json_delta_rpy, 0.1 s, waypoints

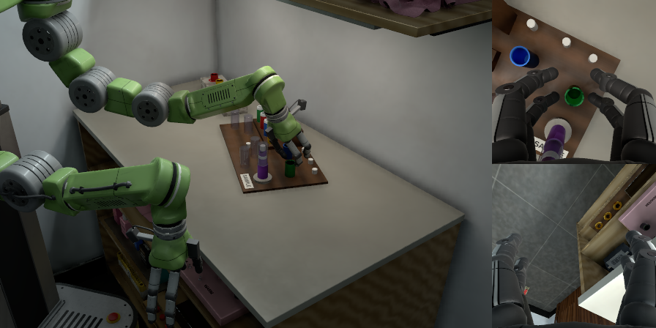R 580 -236 840, 0 0 -100, 0 100 0, 126, tips 18 -74 147, 18 74 147, -18 74 147, -18 -74 147. L 705 310 871, 26 33 -91, 78 -62 0, 40, tips 18 28 147, 18 -28 146, -18 -28 147, -18 28 147. Base. Camera 920 -890 1556, -25 83 -51, 96 28 -1

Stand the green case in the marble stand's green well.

{"right": {"position": {"x": -0.2, "y": 0.0, "z": 0.8}}, "left": {"position": {"x": -0.2, "y": -0.3, "z": -16.1}, "rotation": {"roll": 0.3, "pitch": -0.4, "yaw": -0.1}, "index": {"index_x": 0.0, "index_y": -0.1, "index_z": -0.1}, "middle": {"middle_x": 0.0, "middle_y": 0.0, "middle_z": -0.5}, "ring": {"ring_x": 0.0, "ring_y": -0.5, "ring_z": -0.1}}, "base": {"forward": 0.1, "left": 0.1, "turn_left": 0.0}}
